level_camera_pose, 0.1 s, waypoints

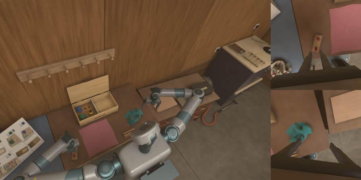R 340 1376 899, 0 100 0, 100 0 8, 128. L -291 1415 455, 0 100 0, 85 0 52, 34. Base. Camera 1537, 11 77 62, 99 -14 0
R585844475500600500600500508128 L427854364500600500585500552034 B500500500

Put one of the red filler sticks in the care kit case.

L427859364500600500585500552034
